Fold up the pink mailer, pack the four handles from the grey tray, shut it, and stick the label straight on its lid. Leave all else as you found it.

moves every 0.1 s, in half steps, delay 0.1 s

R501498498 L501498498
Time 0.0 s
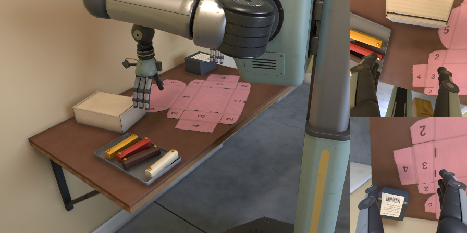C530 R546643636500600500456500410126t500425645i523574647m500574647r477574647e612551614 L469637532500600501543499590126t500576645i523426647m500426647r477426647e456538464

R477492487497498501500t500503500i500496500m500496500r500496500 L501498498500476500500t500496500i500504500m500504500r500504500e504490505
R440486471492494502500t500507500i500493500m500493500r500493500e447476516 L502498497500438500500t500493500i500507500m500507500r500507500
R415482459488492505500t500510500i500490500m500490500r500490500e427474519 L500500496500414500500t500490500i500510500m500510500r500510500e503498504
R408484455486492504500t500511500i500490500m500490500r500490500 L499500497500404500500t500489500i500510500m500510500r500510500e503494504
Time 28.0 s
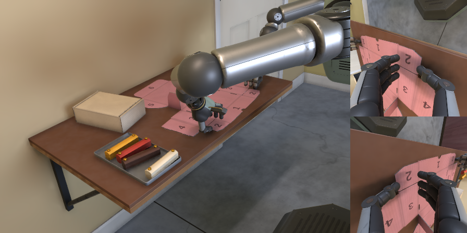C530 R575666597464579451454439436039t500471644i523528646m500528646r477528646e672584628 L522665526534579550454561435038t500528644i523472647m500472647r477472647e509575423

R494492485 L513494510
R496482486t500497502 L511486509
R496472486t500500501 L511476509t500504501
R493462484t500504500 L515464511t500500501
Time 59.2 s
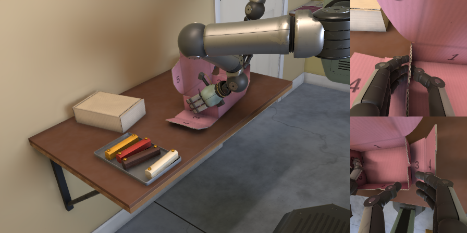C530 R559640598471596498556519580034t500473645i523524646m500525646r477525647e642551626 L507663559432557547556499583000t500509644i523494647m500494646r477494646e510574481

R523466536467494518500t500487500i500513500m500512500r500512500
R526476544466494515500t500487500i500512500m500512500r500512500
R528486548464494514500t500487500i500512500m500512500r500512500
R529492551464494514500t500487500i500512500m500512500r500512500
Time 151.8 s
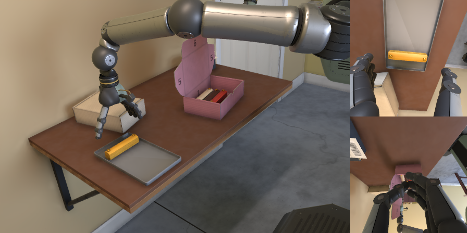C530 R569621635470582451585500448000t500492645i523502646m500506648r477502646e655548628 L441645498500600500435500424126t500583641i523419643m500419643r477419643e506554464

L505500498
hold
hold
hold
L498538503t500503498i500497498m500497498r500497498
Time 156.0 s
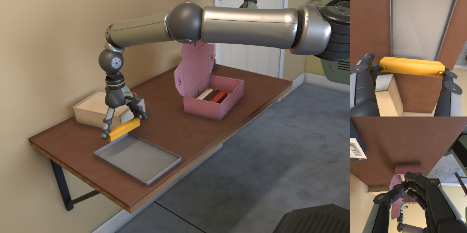C530 R570621635470582451585500448000t500492645i523502646m500506648r477502646e655548628 L446647503500600500434500425126t500583641i523421644m500435647r477421644e506555462

L580484554498496499500
L582492555498496499500e504484505
L585494552499496497500e506482515
L588496547499496497500e504488514
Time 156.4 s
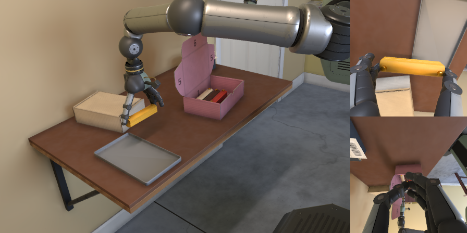C530 R569621635470582451585500448000t500492645i523502646m500506648r477502646e655548627 L462643515501600499437500423126t500583641i523421644m500435647r477421644e506551460

L590496539499496497500e504488509
L592496528499496497500e504484505
L597498520499496497500e503486502
L598498518
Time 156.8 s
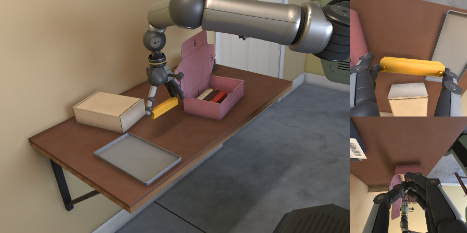C530 R569621635470582451585500448000t500492645i523502646m500506648r477502646e655548627 L482642525503600498439500421126t500583641i523421644m500435647r477421644e507547461

L593498518499496497500
L588498526499496497500e506492526
L582500541499496497500e513480546
L572498556499496497500
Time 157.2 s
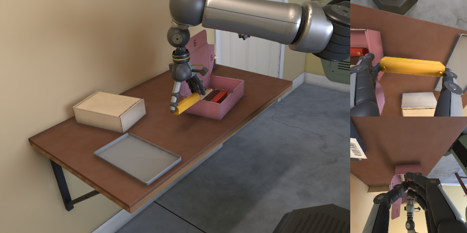C530 R569621635470582451585500448000t500492645i523502646m500506648r477502646e655548628 L502642530504600498442501419126t500583641i523421644m500435647r477421644e508545462

L563498567499496497500
L558500576
L554500580499496497500
L554502583e536508591
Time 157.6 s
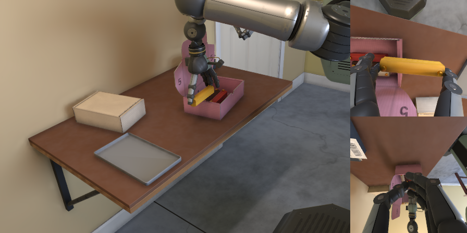C530 R570621636470582451585500448000t500492645i523502646m500506648r477502646e655548627 L516642544506600497444501417126t500583641i523421644m500435647r477421644e512544477

L554504583500496500500
L555506581500496500500
L553508578499496497500
L540504559
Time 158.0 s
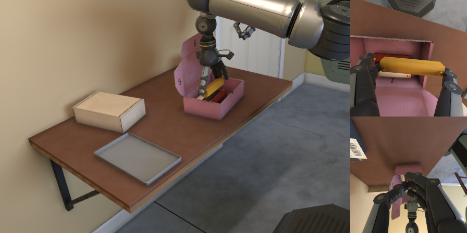C530 R570621636470582451585500448000t500492645i523502646m500506648r477502646e655548628 L528643563507600496446500416126t500583641i523421644m500435647r477421644e520547496

L526502535
L513500514
hold
hold
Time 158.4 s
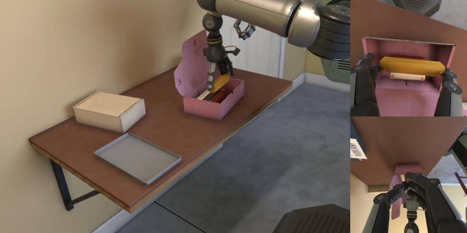C530 R570621636470582451585500448000t500492645i523502646m500506648r477502646e655548627 L535645573508600496447500415126t500583641i523421644m500435647r477421644e526549505

hold
hold
hold
L497498496
hold
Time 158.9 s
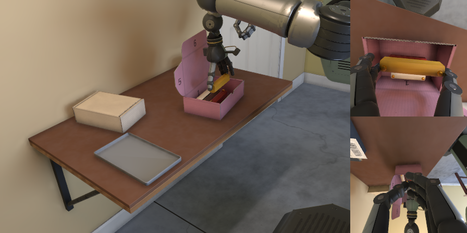C530 R570621636470582451585500448000t500492645i523502646m500506648r477502646e655548627 L535645573508600496447501415126t500583641i523421644m500435647r477421644e526549505

hold
hold
L519520504
L536542509
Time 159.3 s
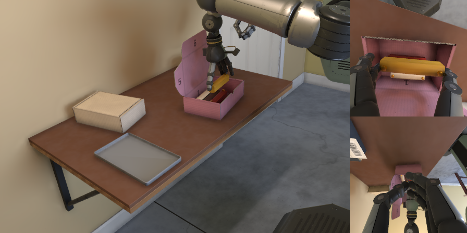C530 R570621636470582451585500448000t500492645i523502646m500506648r477502646e655548627 L534645573508600496447501415126t500583641i523421644m500435647r477421644e526549505

L534552505
L517548498
L510542490e504524509
L509536489e503518506
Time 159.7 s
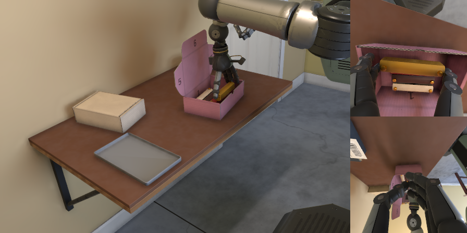C530 R570621636470582451585500448000t500492645i523502646m500506648r477502646e655548627 L540656574508600496447500415126t500583641i523421644m500435647r477421644e527556508

L504536493
L499538497
L495528502
L493516505
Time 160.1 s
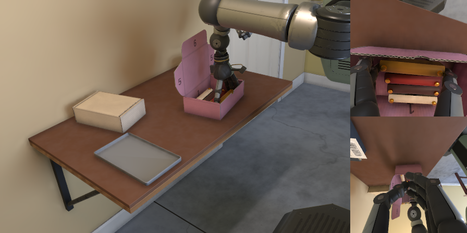C530 R570621635470582451585500448000t500492645i523502646m500506648r477502646e655548628 L541663573508600496447501415126t500583641i523421644m500435647r477421644e527560509

L495506502
hold
L499500497
hold
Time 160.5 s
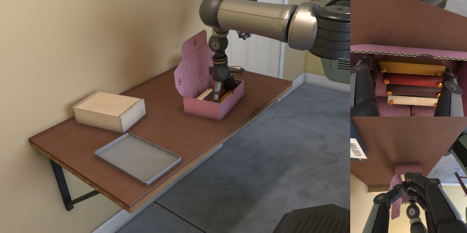C530 R570621635470582451585500448000t500492645i523502646m500506648r477502646e655548628 L539666574508600496447501415126t500584641i523421644m500435647r477421644e528562510

hold
Lt500496502m500499500
L500498496t500499501
Lt500501500
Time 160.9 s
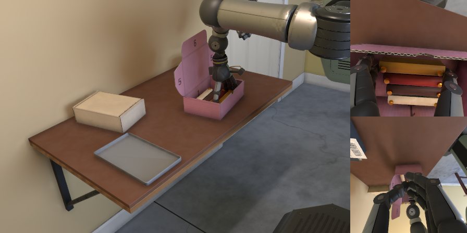C530 R570621636470582451585500448000t500492645i523502646m500506648r477502646e655548628 L539666574508600496447501415126t500583641i523421644m500434647r477421644e528562510

L501498498t500501499i500499499r500499499
Lt500501499i500498499m500501500r500498499
Lt500501499m500500501
L499494497t500504498i500496498m500497501r500496498
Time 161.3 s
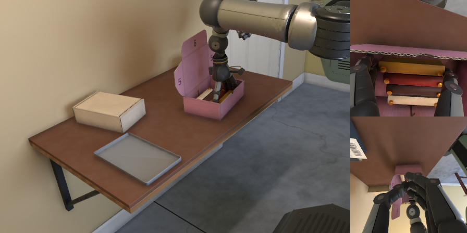C530 R570621636470582451585500448000t500492645i523502646m500506648r477502646e655548628 L539666574508600496447501415126t500585640i523420644m500433647r477420644e528562510

L499488497t500504497i500497497m500493500r500497497
L498470499t500500499i500499499m500490498r500499499
L496452500t500497501i500501500m500490496r500501500
L489434496t500496503
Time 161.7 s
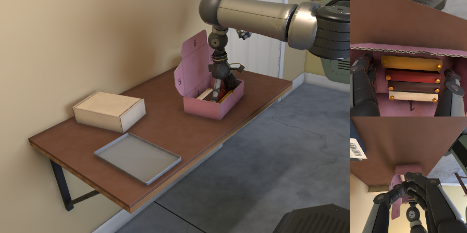C530 R570621636470582451585500448000t500492645i523502646m500506648r477502646e655548628 L539661574508600496447501415126t500587638i523417642m500425646r477417642e528560509

L483428486i500502501
L473432462t500497502
L463444438m500499499r500501500e467456445
L461458419
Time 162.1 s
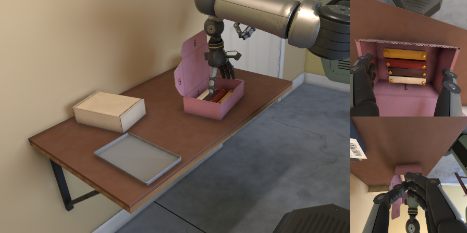C530 R570621636470582451585500448000t500492645i523502646m500506648r477502646e655548628 L534647569508600496447501415126t500583641i523419643m500420643r477418642e524551504

L464468409
L467476408
L468478413500504500500e474464424
L473480421503510499500e482460426
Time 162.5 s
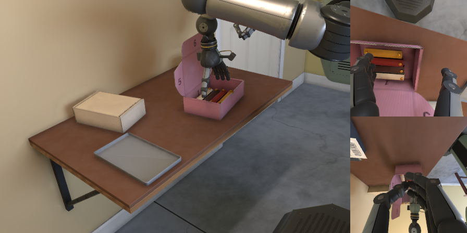C530 R569621635470582451585500448000t500492645i523502646m500506648r477502646e655548627 L526641551508600497447501415126t500583641i523419643m500420643r477419642e515545486

L478482433507516499500e481476423
L482486442511522497500
L483486452514528496500
L485486457515532497500e485508428
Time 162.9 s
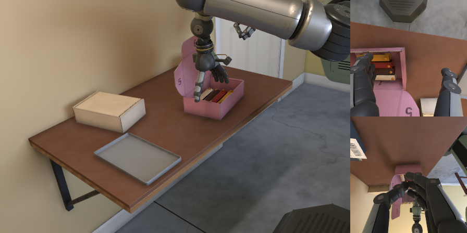C530 R570621636470582451585500448000t500492645i523502646m500506648r477502646e655548628 L522637537509600502436507424126t500583641i523419643m500420643r477419642e511539468

L488488459515534497500
L490490460515534497500
L489488462517534498500
L488488464517534498500
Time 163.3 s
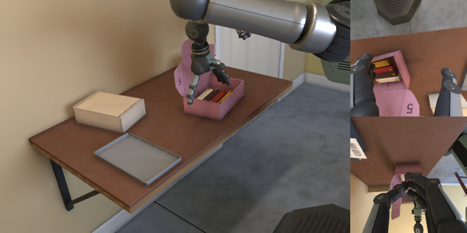C530 R570621635470582451585500448000t500492645i523502646m500506648r477502646e655548627 L519635529512599511419516444126t500583641i523419643m500420643r477419642e508540452

L487488465515532497500
L484486468517532498500
L481484473518534501500
L476484477519534504500
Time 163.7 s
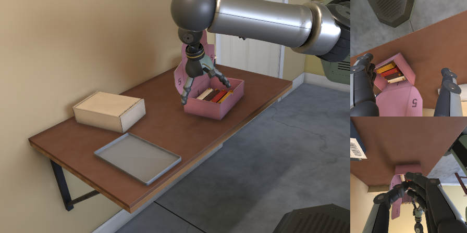C530 R569621635470582451585500448000t500492645i523502646m500506648r477502646e654548627 L516632522516596521408523468126t500583641i523419643m500420643r477419642e509542437

L473484483519532504500e507504458
L470484488520530505500e509502464
L469482490521530507500
L467482489521532507500
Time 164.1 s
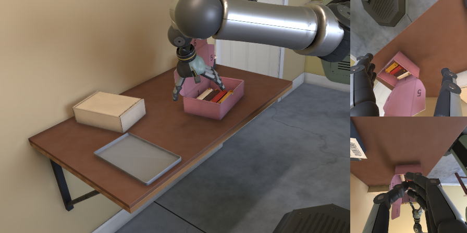C530 R569621635470582451585500448000t500492645i523502646m500506648r477502646e654548627 L510629519519593530403522495126t500583641i523419643m500420643r477419642e511543427

L467482489521532507500
L467484489519530506500
L466484490521530507500
L466482490521532507500
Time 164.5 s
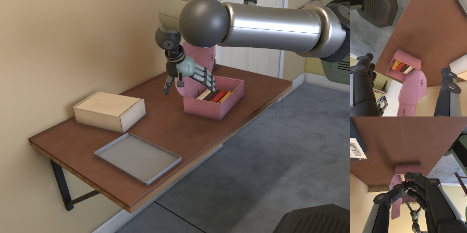C530 R569621635470582451585500448000t500492645i523502646m500506648r477502646e654548627 L502625517522589539403515520126t500583641i523419643m500420643r477419642e513546420

L468482491521532507500
L468482491521530507500
L469482490519530506500
L479486493513522505500
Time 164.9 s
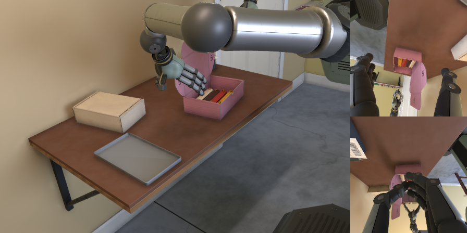C530 R569621635470582451585500448000t500492645i523502646m500506648r477502646e654548627 L495622515528584547411505544126t500582641i523419643m500420643r477419642e514547416

L489492496507512504500
L497496498503506502500
hold
hold
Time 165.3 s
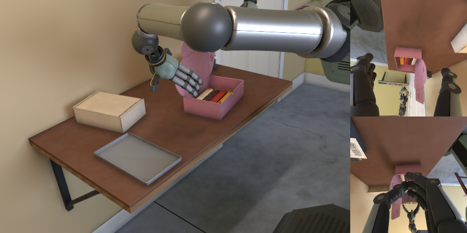C530 R569621635470582451585500448000t500492645i523502646m500506648r477502646e654548627 L492620515530582549415500552126t500583641i523419643m500420643r477419642e514547416

hold
hold
hold
L503498502
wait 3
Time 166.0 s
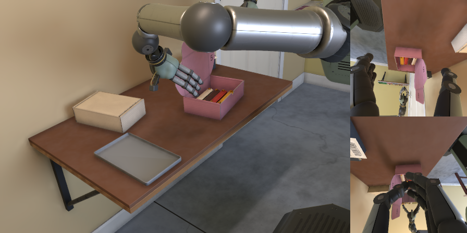C530 R569621635470582451585500448000t500492645i523502646m500506648r477502646e654548627 L492620515530582549415500552126t500583641i523419643m500420643r477419642e514547417

hold
Lt500498501i500502501m500502501r500502501
Lt500496503i500505503m500504503r500505503
Lt500494504i500506504m500506504r500506504
Lt500494503i500506503r500505503
Li500504502
Lr500502501
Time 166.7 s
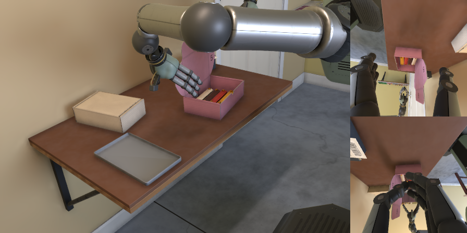C530 R569621635470582451585500448000t500492645i523502646m500506648r477502646e654548627 L492620515530582549415500552126t500578644i523424646m500424646r477424646e514547417

hold
hold
B498496503
B492485513
B486471526
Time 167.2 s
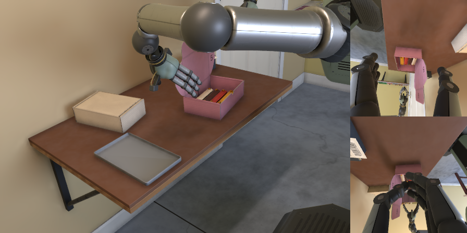C530 R569621635470582451585500448000t500492645i523502646m500506648r477502646e655548628 L492620515530582549415501552126t500575645i523426647m500426647r477426646e514547416

L511494501 B482462534
B482463533
B487473523
B494488511
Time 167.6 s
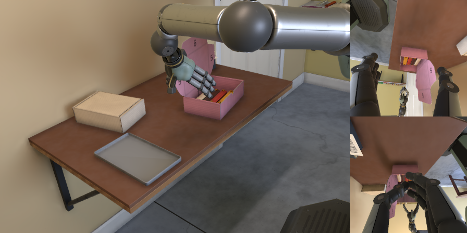C530 R571620636474582449590500456000t500492645i523502646m500506648r477502646e656548635 L506620509526582551410500544126t500575645i523426647m500426647r477426646e535547412

hold
hold
hold
hold
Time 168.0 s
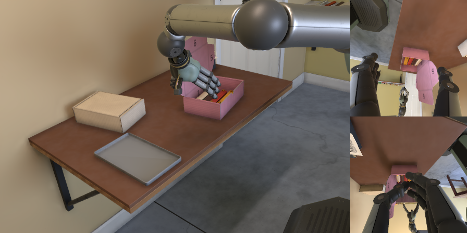C530 R570621635476582448591500458000t500492645i523502646m500506648r477502646e655548637 L506621507525582552409501542126t500575645i523426647m500426647r477426646e539547412

hold
hold
hold
hold
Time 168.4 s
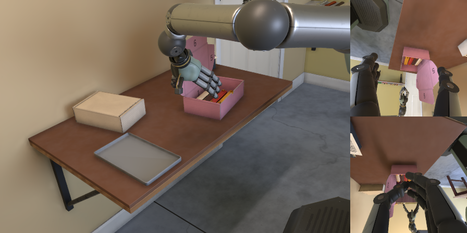C530 R571621635475582448591500457000t500492645i523502646m500506648r477502646e656548637 L508620508525582552410500543126t500575645i523426647m500426647r477426646e539547412

hold
R495496497500502500500 L495496509t500498500i500502500m500502500r500502500
R489494496500504500500t500497500i500506501m500502500r500506501 L489492519t500495500i500505500m500506500r500506500
R482494495500504500500t500486501i500516501m500513500r500517501 L486492524t500492500i500508500m500509500r500509500
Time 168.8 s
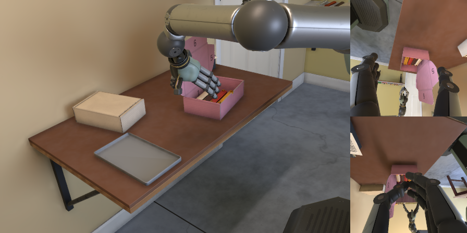C530 R570621635475582448590500457000t500492645i523502646m500506648r477502646e656548637 L507620508525582552409500543126t500575645i523427647m500426647r477426647e539547413

R481494496500504500500t500481500i500518500m500519500r500518500 L485494523t500490500i500510500m500510500r500510500
R482494495500504500500t500481500i500521500m500515499r500520500 L484494521t500490500i500510500m500510500r500510500
R484492496500506500500m500513499r500514500 L486492522t500491500i500510500m500510500r500510500
R484492496i500509500 L486492522499502502500t500493500i500510500m500511500r500511500
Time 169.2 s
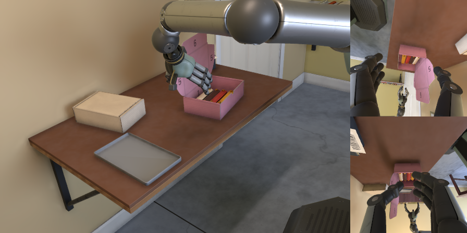C530 R566620635474582449589500454026t500477645i523519647m500521647r477519647e653548636 L503619513525582552410501543109t500565645i523438647m500438647r477438647e536545418

R484492496500504500500t500497500 L487492523t500494500i500510500m500511500r500511500
R482494495500504500500 L486494522t500494500i500510500m500511500r500511500
R482494495500506500500 L486494522t500493500i500510500m500511500r500511500
R483492493 L486492522t500492500i500511500m500511500r500512500
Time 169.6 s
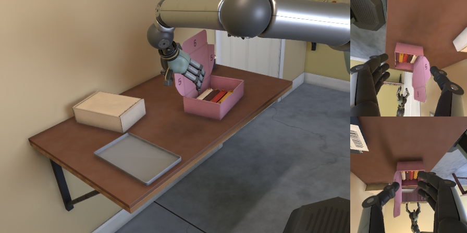C530 R562618634473582450587500451040t500470645i523528647m500528647r477528647e650548636 L499618518525582551410500544089t500557646i523450647m500451647r477451647e534544425

R484492496502504501500 L486492522t500491500i500511500m500511500r500512500
R484494496502504501500 L486492522t500490500i500511500m500511500r500512500
R484494496500504500500 L486494522t500490500i500511500m500512500r500511500
R482494495500506500500 L486494522t500490500i500506500m500505500r500505500
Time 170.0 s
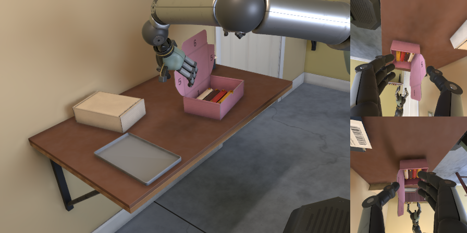C530 R557617633471582452586500448040t500470645i523528647m500528647r477528647e648548635 L496616523525582551410500544068t500549646i523462647m500463647r477464647e532543431

R482494495 L486492522500502500500t500491499i500506499m500506499r500505499
R483494493500504500500 L486492522t500490499i500505499
R483492493500504500500 L486494522t500490500r500502500
R484492496500504500500 L486494522t500497499m500502500r500502500
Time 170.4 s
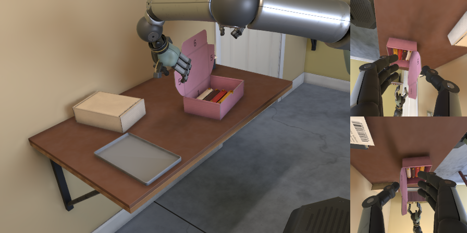C530 R553616632469582452584500446040t500470645i523528647m500528647r477528647e645548634 L492615529526582551410501544050t500539645i523470647m500471646r477471646e531542438

R484492496500506500500 L486492522t500489498i500507499m500507499r500507499
R482494495 L486492522499500502500t500498500i500500501m500500501r500500501
R483496493500504500500 L487494523t500497500i500501500m500501500r500501500
R483498490500504500500 L492498523i500497501m500497501r500497501
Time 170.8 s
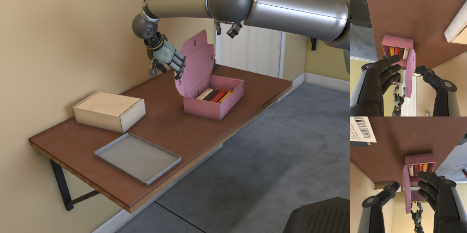C530 R549615632468582453582499443040t500470645i523528647m500528647r477528647e642548633 L488614534526583550411501545037t500530644i523475646m500475646r477475646e530542446

R482502488502504501500 L495504525i500498500m500498500r500498500
R481510480 L502510529
R480518475500502500500 L508516530
R480526470 L516524532
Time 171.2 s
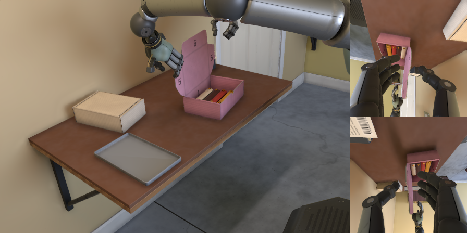C530 R544616629467583455581500441040t500470645i523528647m500528647r477528647e640549632 L487615539526583550410501545040t500530645i523472647m500473647r477473647e529543452

R478528465 L520530534
R479532463 L523532536
R481532464 L524532534
R483526470 L520526530
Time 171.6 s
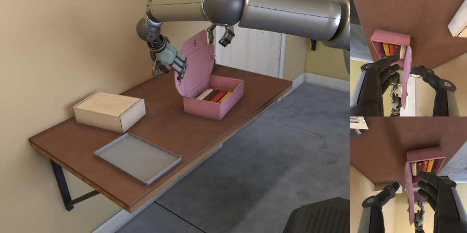C530 R539623622467583455580499440040t500470645i523528647m500528647r477528647e636553631 L490622547525583550410501545040t500530645i523472647m500472647r477472647e528546456

R486520476 L515520522
R493510484 L509510512
R499502493 L505502503
hold
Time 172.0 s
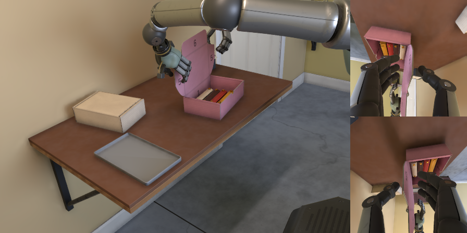C530 R536628617467583455580499440040t500470645i523528647m500528647r477528647e634556630 L493627552525583550410501544040t500530645i523472647m500472647r477472647e528549459

L504498497
hold
hold
R504498497500502500500t500504500i500496500m500497500r500496500 L504498497500498500500t500497500i500504500m500504500r500504500
